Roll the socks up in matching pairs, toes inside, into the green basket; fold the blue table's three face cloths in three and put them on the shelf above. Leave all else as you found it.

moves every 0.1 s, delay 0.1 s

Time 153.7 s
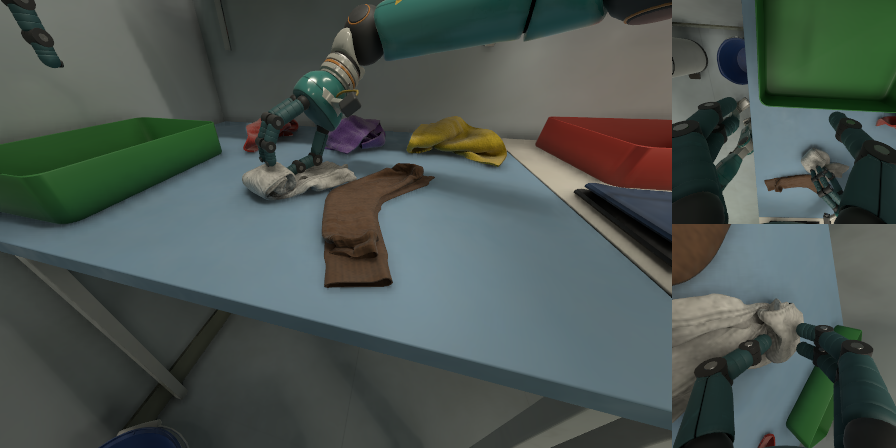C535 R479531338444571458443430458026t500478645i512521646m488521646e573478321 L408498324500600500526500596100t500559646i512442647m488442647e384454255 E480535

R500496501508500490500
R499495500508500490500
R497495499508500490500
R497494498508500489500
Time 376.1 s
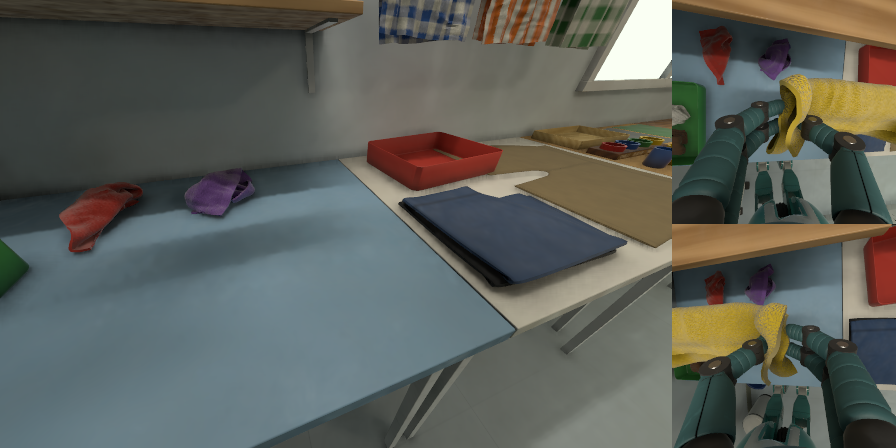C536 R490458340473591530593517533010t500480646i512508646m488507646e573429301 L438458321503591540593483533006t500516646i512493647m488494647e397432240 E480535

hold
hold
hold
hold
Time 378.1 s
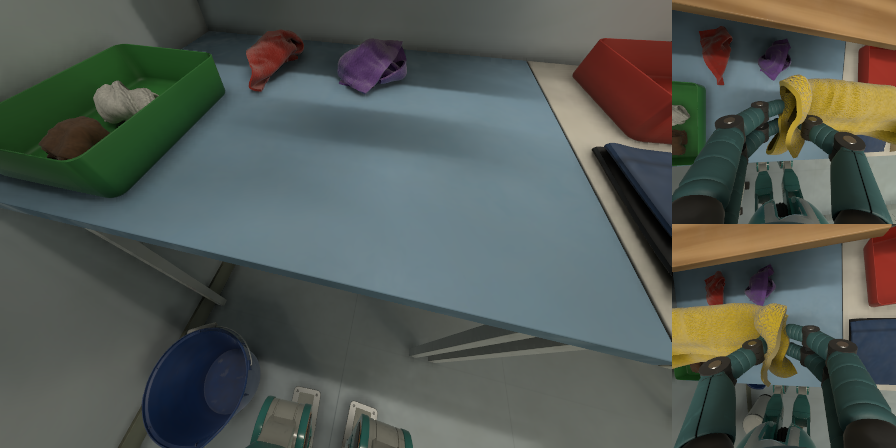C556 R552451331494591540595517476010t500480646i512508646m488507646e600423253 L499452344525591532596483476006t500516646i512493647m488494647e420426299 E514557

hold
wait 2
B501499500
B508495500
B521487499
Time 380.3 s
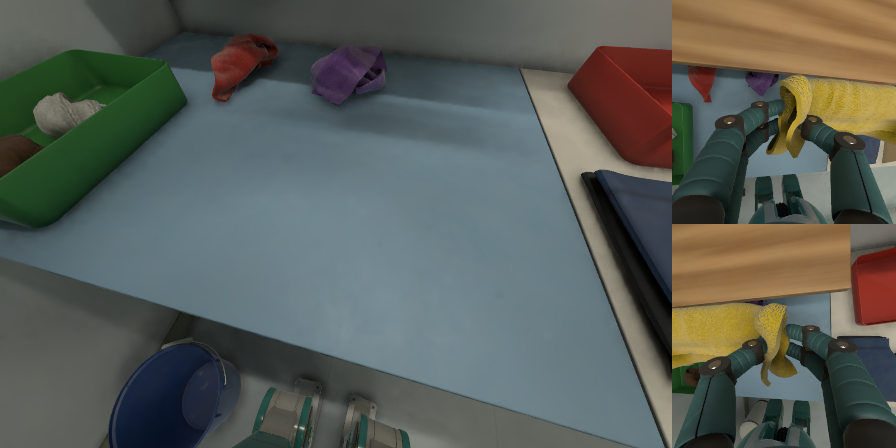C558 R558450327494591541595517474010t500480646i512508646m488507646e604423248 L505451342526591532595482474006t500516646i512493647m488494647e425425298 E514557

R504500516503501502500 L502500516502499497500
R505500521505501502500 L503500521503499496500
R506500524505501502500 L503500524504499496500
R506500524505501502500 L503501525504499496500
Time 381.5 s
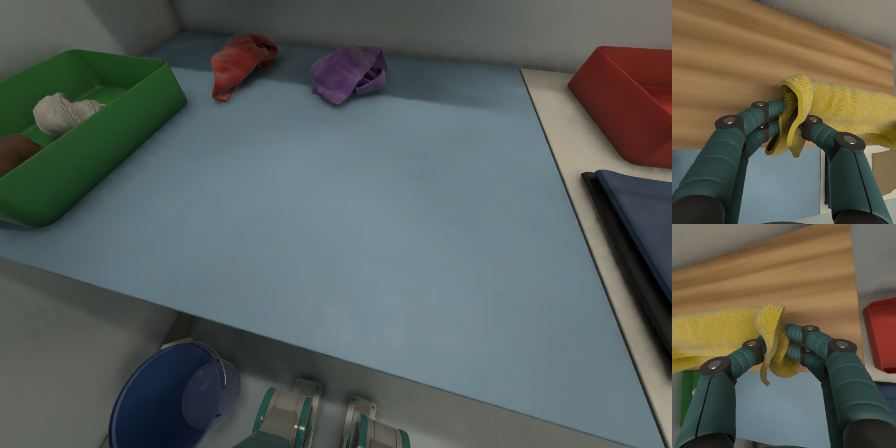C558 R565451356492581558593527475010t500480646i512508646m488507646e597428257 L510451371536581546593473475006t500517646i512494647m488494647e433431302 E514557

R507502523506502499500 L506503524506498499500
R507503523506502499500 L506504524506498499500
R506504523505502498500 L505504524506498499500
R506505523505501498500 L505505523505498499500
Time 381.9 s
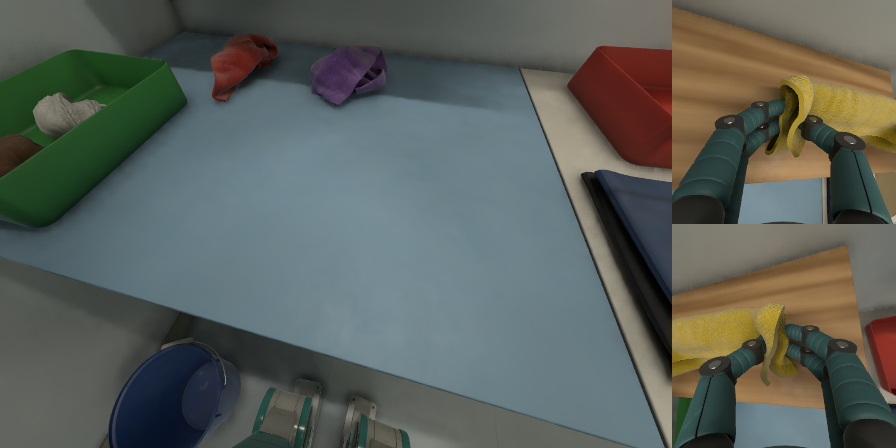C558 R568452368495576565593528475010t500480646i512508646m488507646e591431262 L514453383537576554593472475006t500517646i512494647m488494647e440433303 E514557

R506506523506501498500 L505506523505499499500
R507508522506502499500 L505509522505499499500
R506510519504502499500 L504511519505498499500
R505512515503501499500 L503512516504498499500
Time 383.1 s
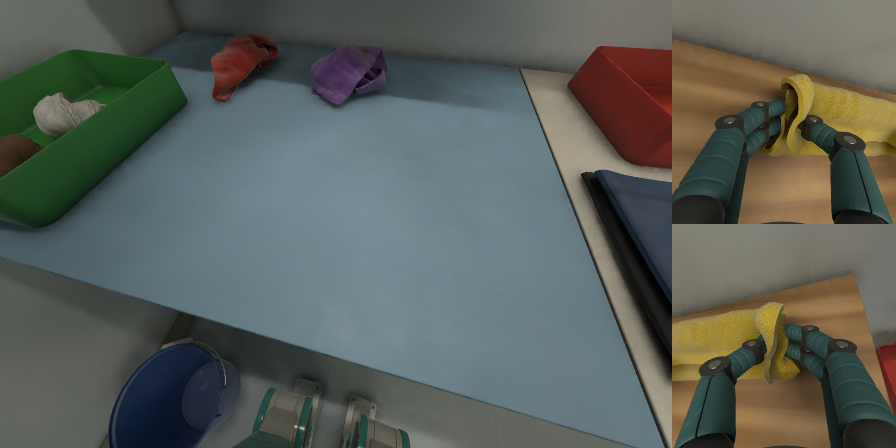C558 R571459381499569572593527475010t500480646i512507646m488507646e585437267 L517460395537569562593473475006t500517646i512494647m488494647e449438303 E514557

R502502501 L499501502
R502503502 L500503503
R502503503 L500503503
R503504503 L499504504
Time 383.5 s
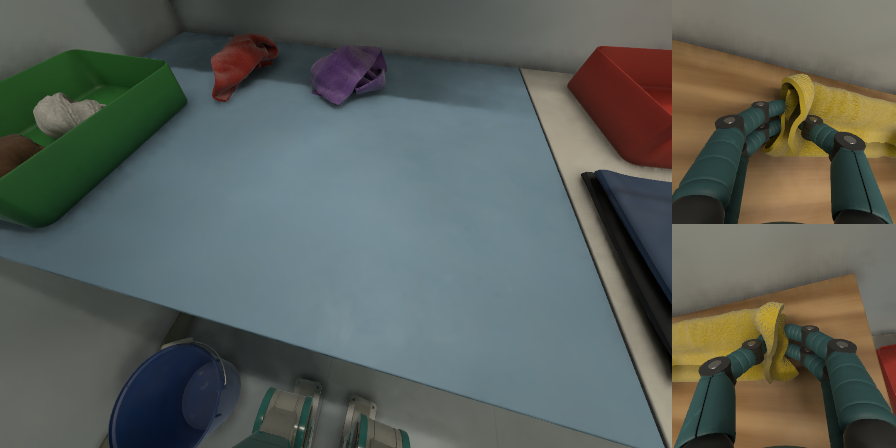C558 R572460382499569572593528475010t500480646i512507646m488507646e584438268 L517461396537569562593473475006t500517646i512494647m488494647e450439303 E514557

R502504503 L499504504
R502504503 L499505504
R502504503 L499505504
R502504503 L499505503
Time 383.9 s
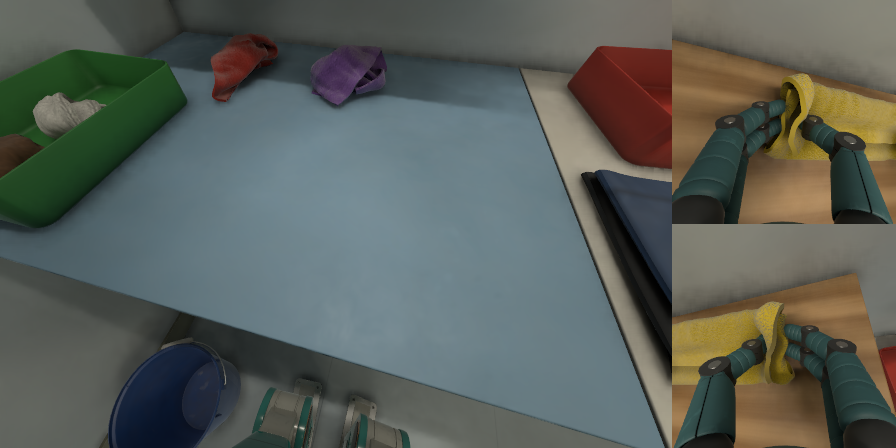C558 R573462383499569572593528475010t500479646i512507646m488506646e582439268 L517463398537569562593473475006t500517646i512495647m488495647e452440303 E514557

R502504503 L500504503
R501503502 L499503502
R501503501 L499502501
L499501501
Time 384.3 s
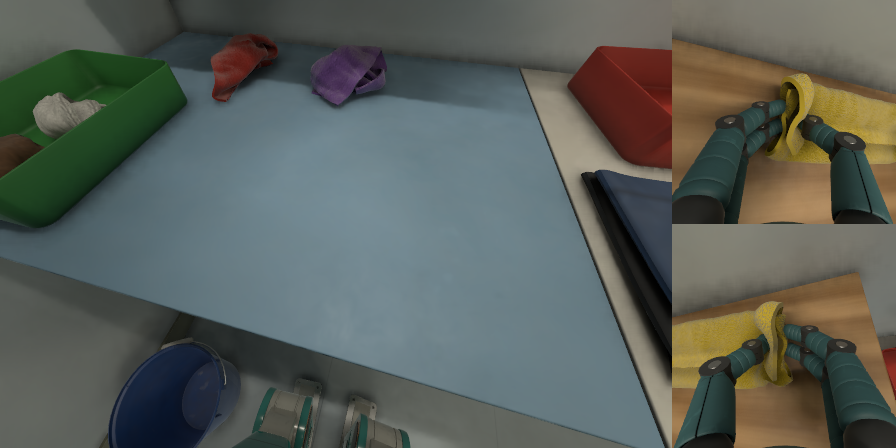C558 R573463384499569572593528475010t500480646i512507646m488506646e581440269 L517464399537569562593473475006t500517646i512495647m488495647e453440303 E514557

L499501501
hold
hold
R499499500501501498500t500507497i500500499m500499499 L500499500502499501500t500493497i500503499m500502499
R498497500502501497500t500498498i500511501m500510501 L501497499504498501500t500503499i500490501m500490501
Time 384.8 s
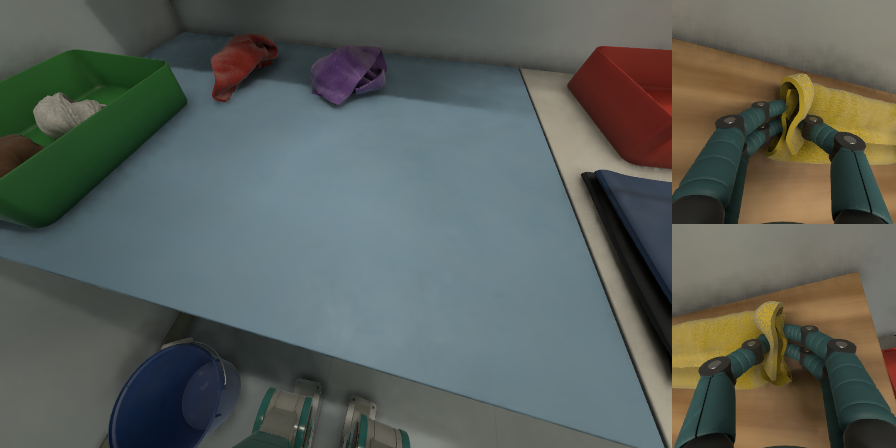C558 R573464384499569572593528475010t500480646i512507646m488506646e581440269 L517464399537569562593473475006t500517646i512495647m488495647e454441303 E514557

R499497499502500496500t500489499i500523501m500523501 L500497499503499502500t500514499i500477500m500476500
R501497499501500496500t500486500i500524501m500525501 L499498500502500503500t500517500i500475500m500474500
R502498499500500497500t500488500m500522499 L499498500501500503500t500514499i500480499
R502500500499500497500t500494500i500509500m500517499 L498499500501500503500t500507500m500490500
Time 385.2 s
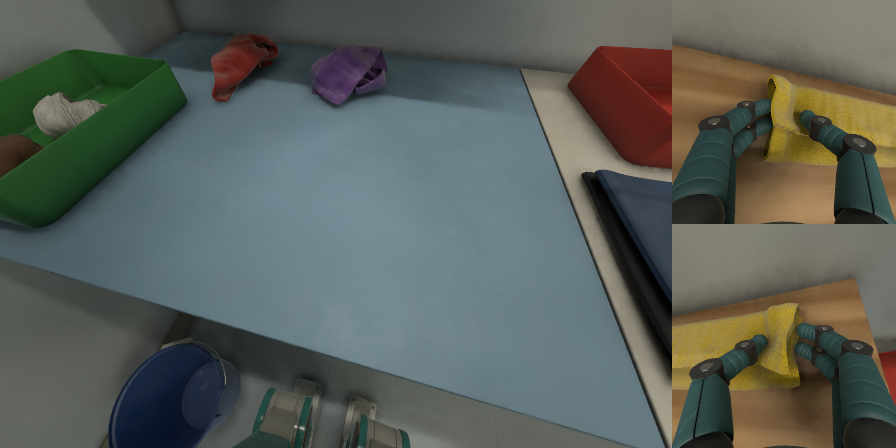C558 R573462384503567574594523475036t500471645i512525647m488523647e583439268 L517463399534568565594477475035t500529646i512476647m488476647e452440303 E514557

R502501500499500497500m500513499 L498500500501500503500t500502500
R502500500499500497500m500510500 L498500501500500503500i500499500
R503500499499500497500 L498499501500500503500m500498500
R503500499499500498500m500504501 L499499500501500503500m500497500
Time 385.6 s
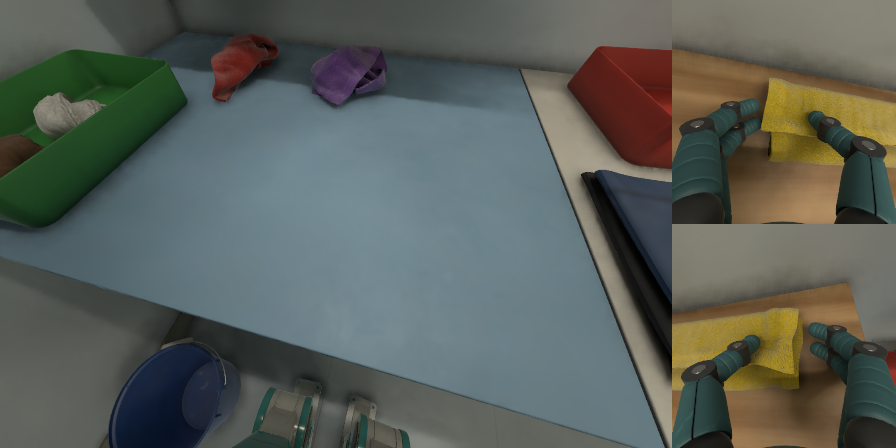C558 R574462384507568573595518475054t500465645i512534647m488539645e582438269 L516463399531569566595482475052t500535646i512466646m488467647e453439303 E514557

R502500500499500498500m500501501 L498499500501500503500m500499500
R502500500499500497500m500499501 L497499501501500503500
R502500500499500497500m500498501 L498500501501500503500
R502499499500500497500m500496501 L498500501501500503500
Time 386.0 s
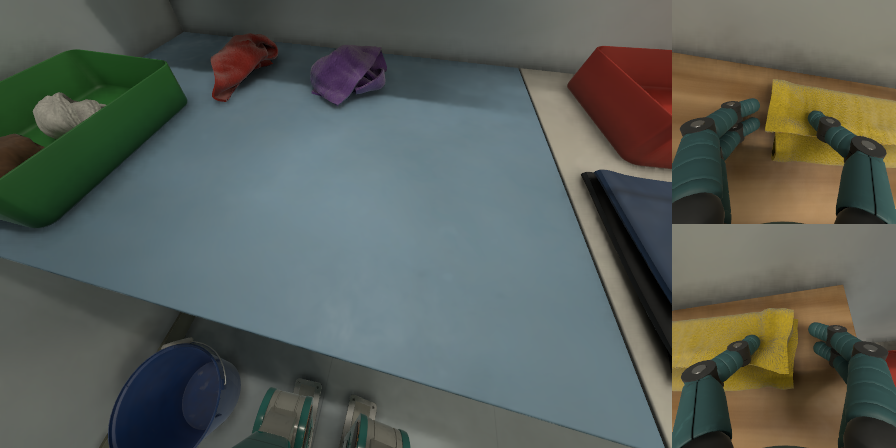C558 R575462383509569572596514474055t500465645i512534647m488540646e580438269 L515463399528569567596486474052t500535646i512466647m488466647e453439303 E514557

R502499499500500497500m500495500 L498500500501500503500
R503499499499500497500 L497500500501500503500
R503500499499500497500m500497500 L496501501500500503500
R504500499499500497500 L495500502500500503500
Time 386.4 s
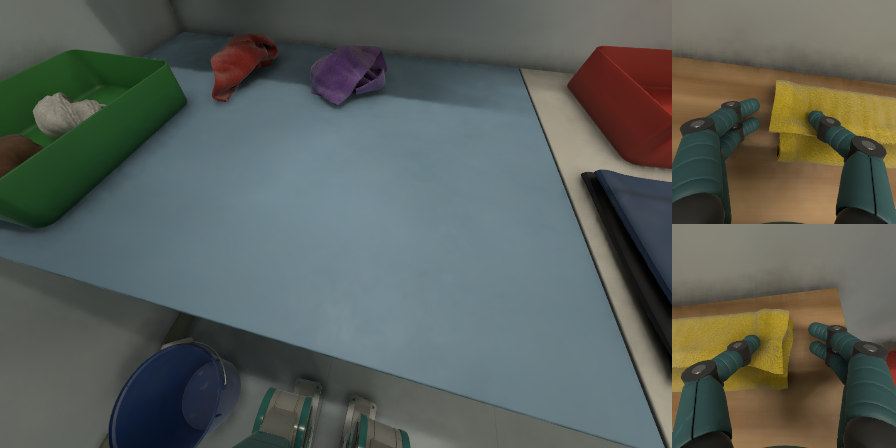C558 R576462383512569571596510474053t500465645i512534647m488536647e580437269 L514463399525569568596491474052t500535646i512466647m488466647e453438303 E514557

R504498499m500499500 L496497501
R502494498 L497493499
R501488497 L498489497
R500485496 L498485496
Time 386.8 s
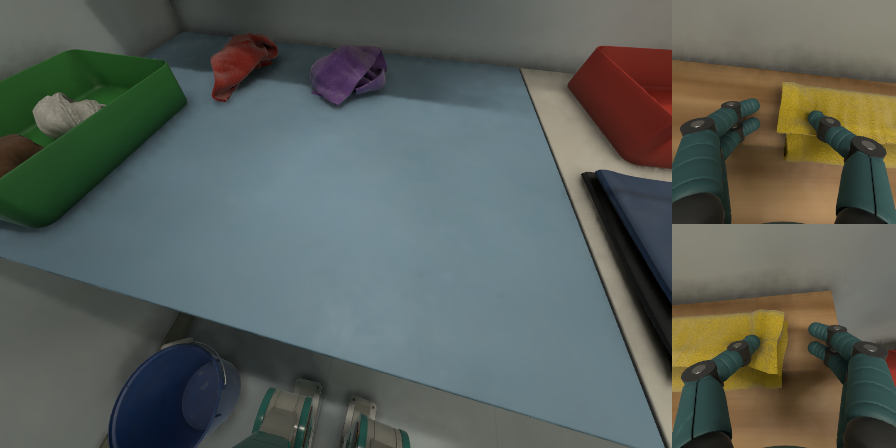C558 R578460382514569571596507474052t500465645i512534647m488534647e580435268 L512461400523570568596493474052t500535646i512466647m488466647e453437302 E514557

R500484494 L498484495
R499485493 L498485494
R498485492 L498485492
R498486491 L497485490
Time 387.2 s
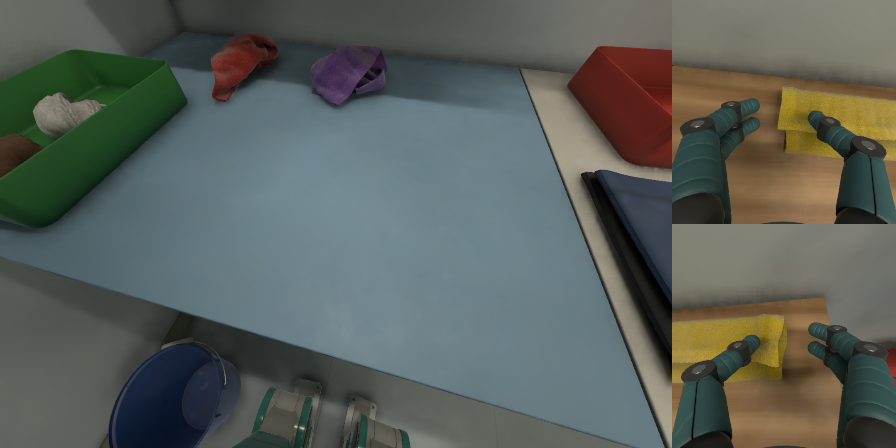C558 R578453379514569571596507474052t500465645i512534647m488534647e582432267 L511454397523570568596493474052t500535646i512466647m488466647e451433302 E514557

R498486489 L497487489
R497488489 L497488489
R497490489 L497489489
R498492489 L497491489
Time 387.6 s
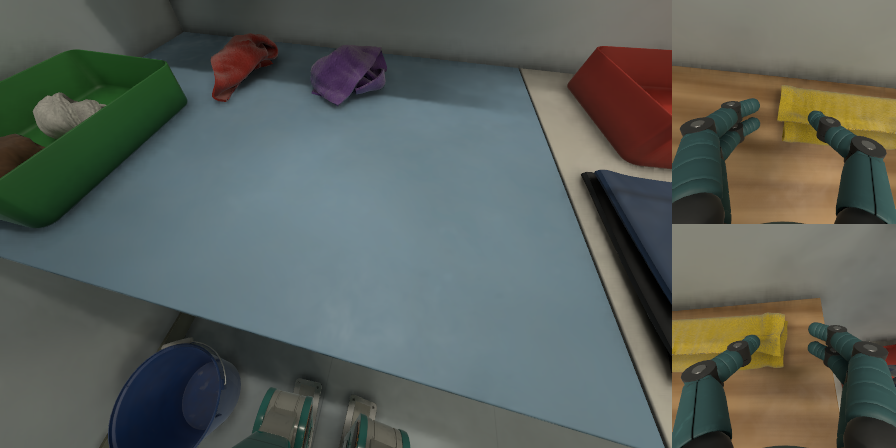C558 R576448375514569571596507474052t500465645i512534647m488534647e585429264 L510449393523570568596493474052t500535646i512466647m488466647e447430301 E514557

R498493491 L498494491
R498495494 L499496494
L499498498500500500500
hold
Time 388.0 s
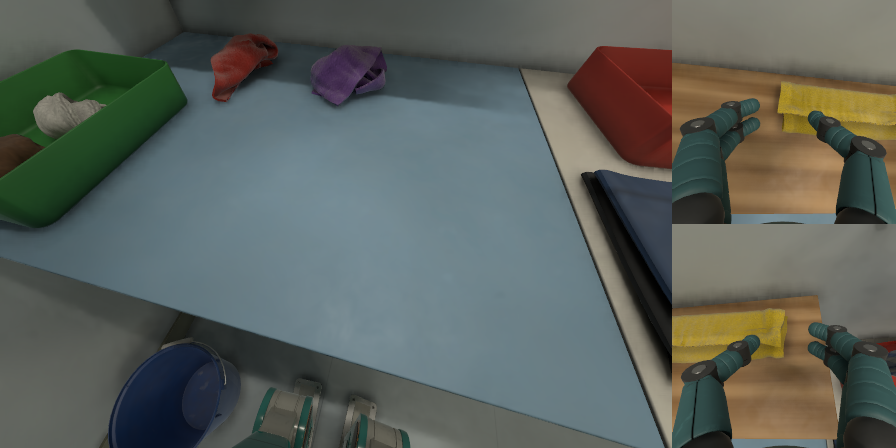C558 R575445372514569571596507474052t500465645i512534647m488534647e588427262 L509446389523570568596493474052t500535646i512466647m488466647e443429301 E514557

hold
hold
R498500492t500496500i500504500m500504500 L498500492t500496500i500504500m500504500
R496500483 L495500483i500502500m500503500
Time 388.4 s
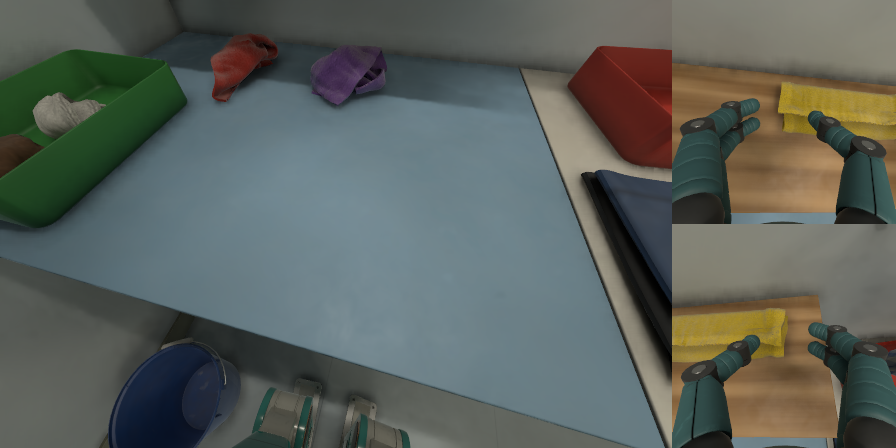C558 R575445371514569571596507474052t500465645i512534647m488534647e588427262 L509446389523569568596493474052t500535646i512466647m488466647e443428301 E514557

R495501472499500500500 L491500473499500500500i500503500m500503500
R493502464497501501500 L489502465498500501500t500497499i500502499m500503499
R492502460496501501500 L488502461497501501500t500499500i500501500m500502500
R492503460495501501500 L487503461496501501500
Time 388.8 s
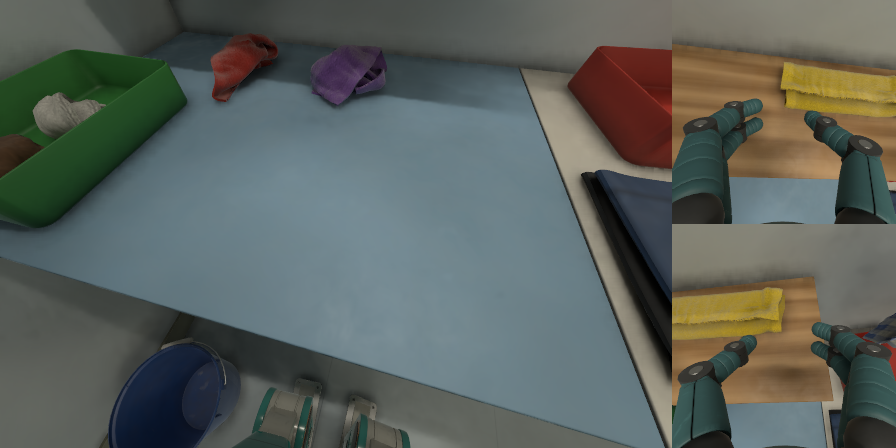C558 R572446356514571568596507473059t500461645i512538647m488538647e599424253 L504446374523571567596493474044t500530645i512470646m488470646e428427300 E514557

R493505460494501502500 L487504461496500501500
R493506461493502503500e513492483 L487506461496500501500
R495508462492506503500 L487509463495500501500
R496510465490509503500 L488512465495501502500
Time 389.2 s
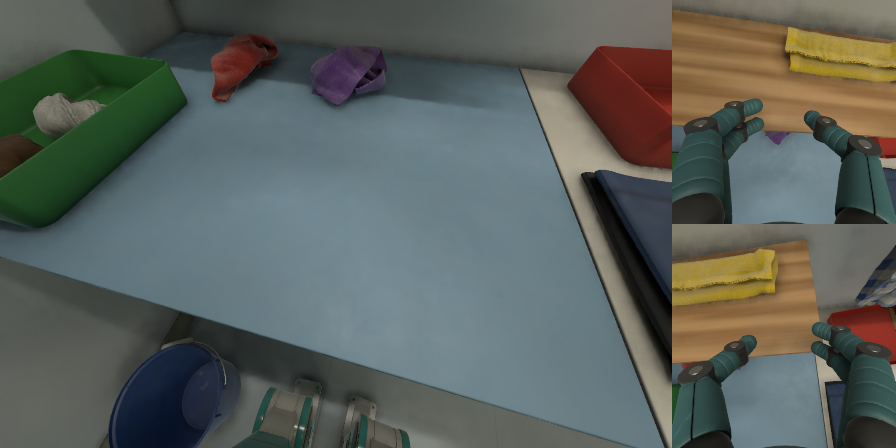C558 R569448341514577562595507470059t500461645i512538647m488538647e604422248 L499448359522574563596493474044t500531646i512469647m488470647e419426297 E514557

R497513470489511503500 L489516469495501503500
R498513475489512503500 L490516474495500502500
R499513479490512504500 L492517479495500502500
R500513481490512504500 L493518482495500503500
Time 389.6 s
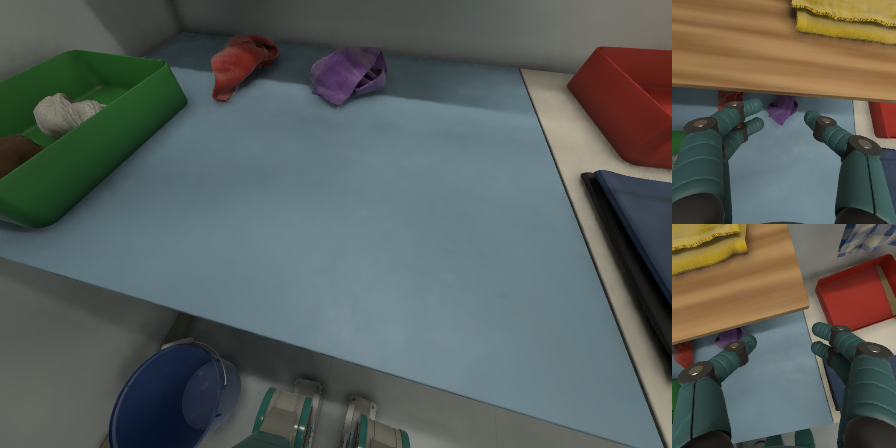C558 R568454327519586547588506453059t500461645i512538647m488538647e605421245 L494455346520579558596494474044t500531646i512469647m488470647e412426295 E514557

R501514483490512504500 L494518485496500502500
R501515485490513505500 L495519488497500502500
R501516487490512506500 L497521492497500502500
R502516488490512507500 L498522496497500502500
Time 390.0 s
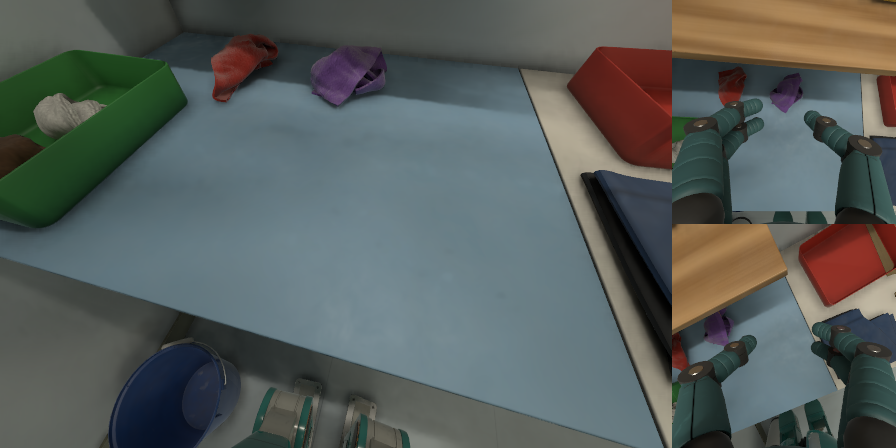C558 R568461319519594528576504435059t500461645i512538647m488538647e604422247 L491465340517583553597497474044t500531646i512469647m488470647e409429295 E514557

R503516490491512508500 L498523498e498505501
R503517491492511508500 L499525498498501501500
R503517491492511509500 L498525498498501502500
R503517492492511509500 L498526498498500502500
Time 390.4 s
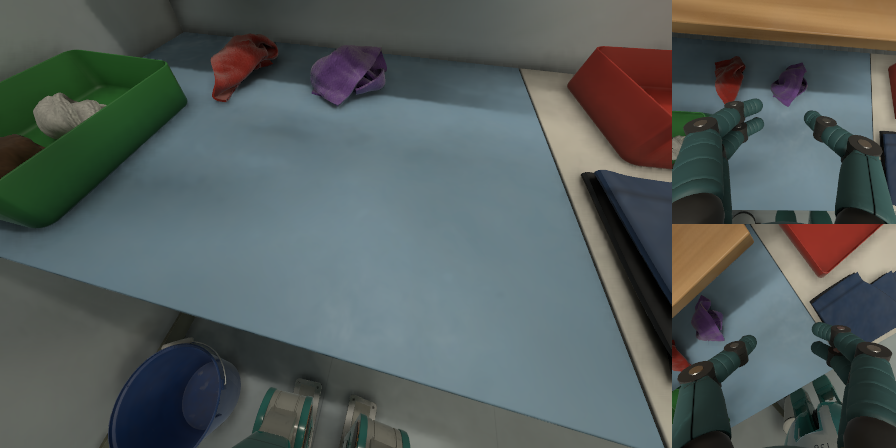C558 R569467315512598515565503424059t500461645i512538647m488538647e605424248 L490474339516585551596498474044t500531646i512469647m488470647e408431295 E514557

R503518493492511509500 L499526498
R503518494492511510500 L499527499499500501500
R503518494493511510500 L499527499499500501500
R503518494493511510500 L499527499499500501500
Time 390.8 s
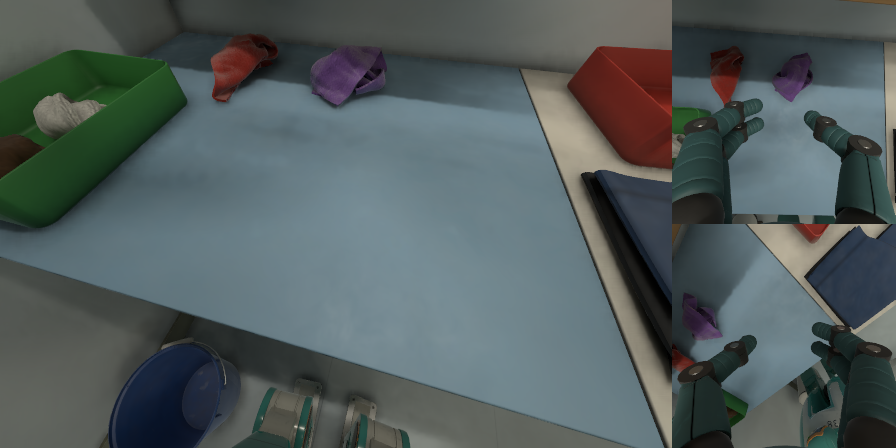C558 R570476311497600501549502413059t500461645i512538647m488538647e609430247 L489487338514586549597499474044t500531646i512469647m488470647e407437297 E514557

R503519494493511510500e509510495 L500527499499500501500
R503519494494511511500 L500528500
R502519494494510511500 L500528501
R502519495494510512500 L500527501e501510502
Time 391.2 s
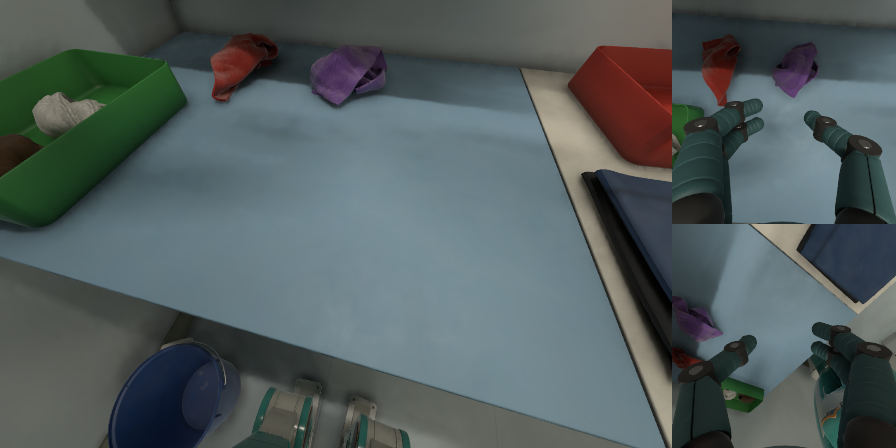C558 R571483309483598494536500407059t500461645i512538647m488538647e612434246 L489497338513587548597500474044t500531646i512469647m488470647e408441298 E514557

R502519495495510512500 L500527502
R501518494496510512500 L501525504
R501518494497510512500 L502525507
R502517495498510513500 L502523508
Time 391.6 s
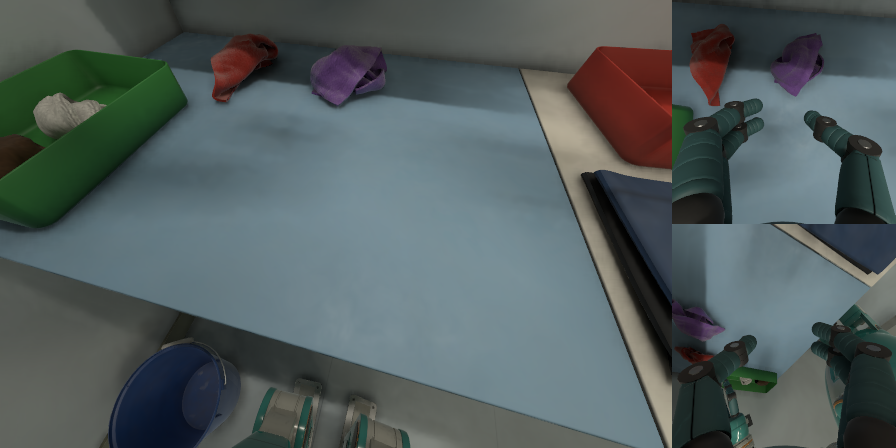C558 R571492306462592491520499402059t500461645i512538647m488538647e618442241 L490510339513587548597500474044t500531646i512469647m488470647e409448300 E514557

R502516495498510513500 L502523509
R501516496499510513500 L502522510
R501516496500510513500 L502521511
R501516496500509513500 L503520511
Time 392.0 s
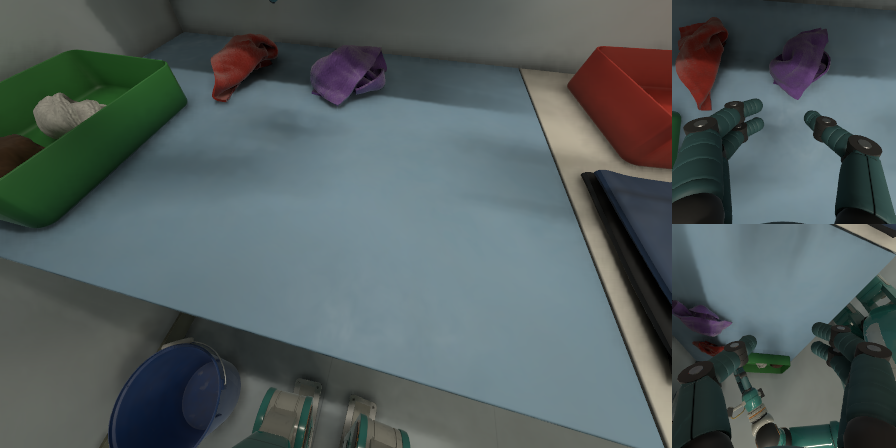C558 R571499304444583497504500400059t500461645i512538647m488538647e624449234 L491520344513587548597500474044t500531646i512469647m488470647e411454301 E514557

R501514496500508513500 L503518510
R501512497500508511500 L503516510
R500509498501506509500 L502512508
R500506499501504506500 L501508505
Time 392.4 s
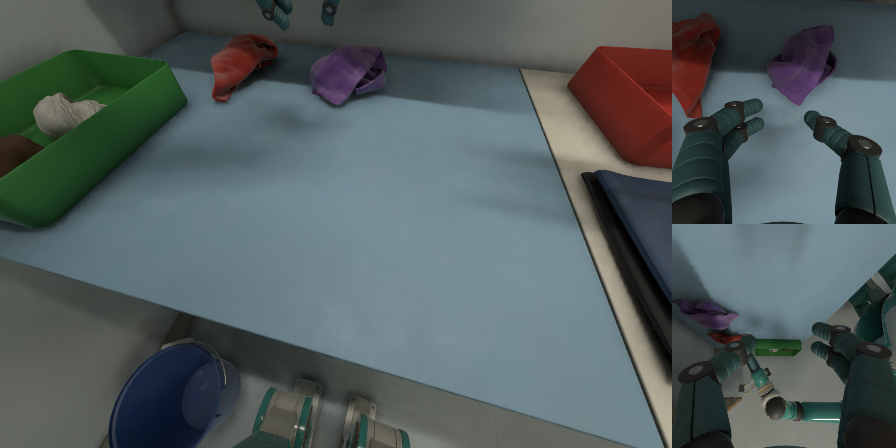C558 R571503303432574504494500400059t500461645i512538647m488538647e627453229 L492526348513587548597500474044t500531646i512469647m488470647e413457302 E514557

L500504502
hold
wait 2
E499497
E491480
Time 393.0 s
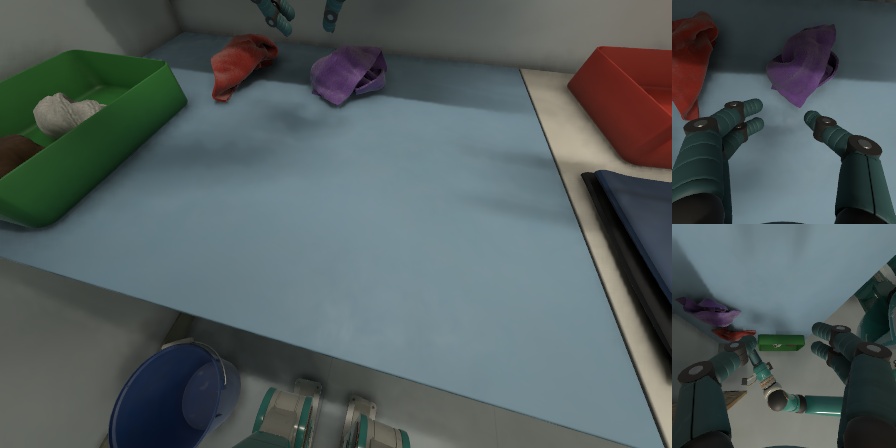C558 R571504303430571506492500400059t500461645i512538647m488538647e628455227 L492528348513586548597500474044t500531646i512469647m488470647e414459302 E514557

E476451
E461421
E452405
E455409
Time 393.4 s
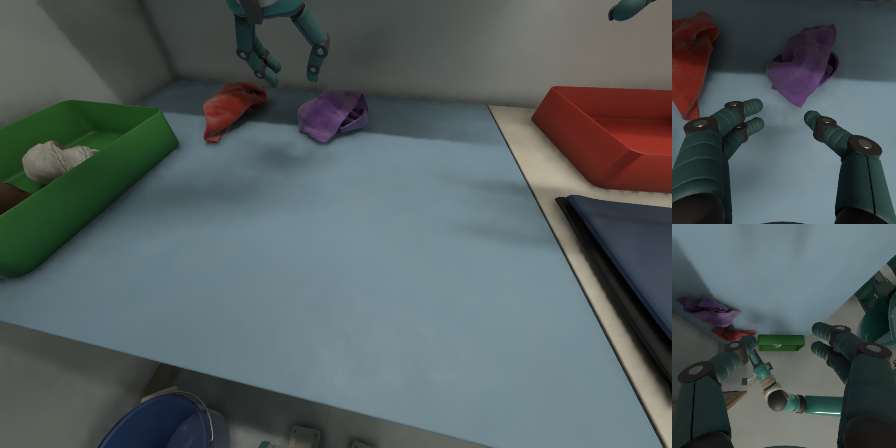C551 R566508308430571501498500400059t500461645i512538647m488538647e627459236 L484532347510586549598500481044t500531646i512469647m488470647e409463296 E508545

E467435
hold
hold
hold
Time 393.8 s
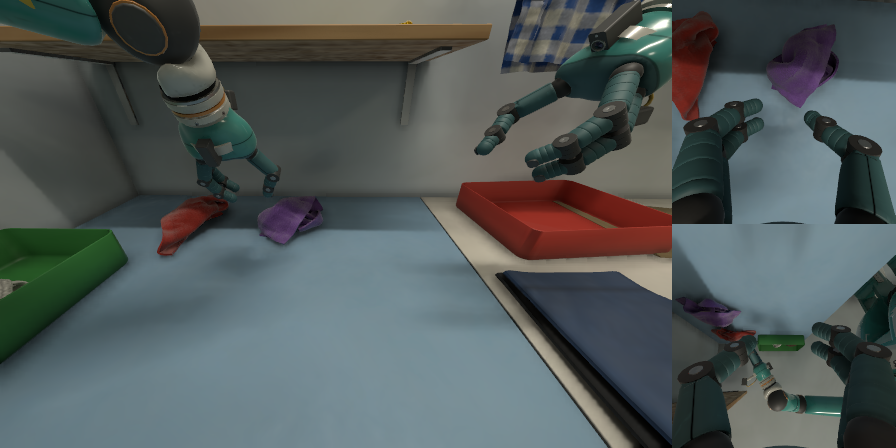C530 R551514314430571489515500401059t500461645i512538647m488538647e623464253 L463537339501586550600500497044t500531646i512469647m488470647e398468276 E500529

hold
hold
hold
L502502502498499500500
L504503504496499500500
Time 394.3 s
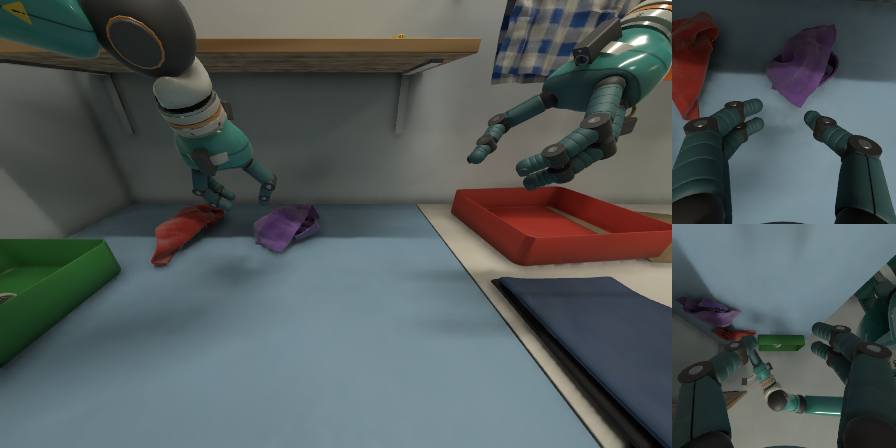C529 R549514315431571488517500401059t500461645i512538647m488538647e623465255 L462538339500587549600500500044t500531646i512469647m488470647e398469275 E500529

L507505505494498501500
L509507507493497501500
L510509508493497501500
L509509508493497500500
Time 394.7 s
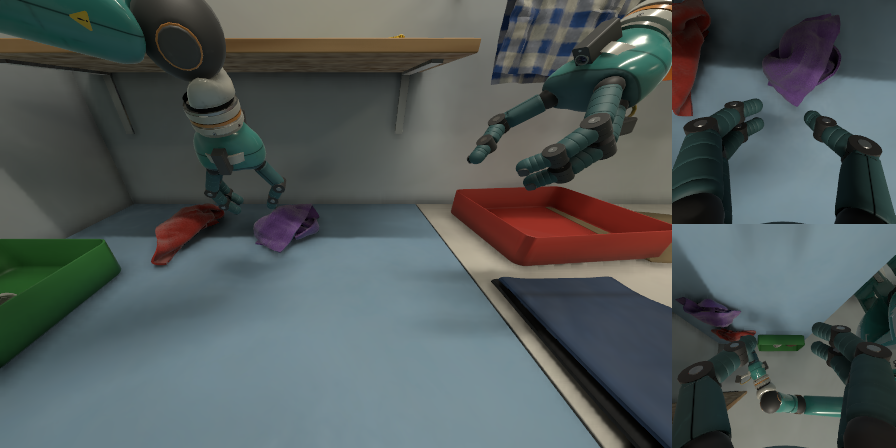C529 R549514315431571488517500401059t500461645i512538647m488538647e623465255 L464541341498591542600501503044t500531646i512469647m488470647e403470278 E500529

L508510507492497500500
L508510507492497500500
L507510507493497501500
L506511507493497501500
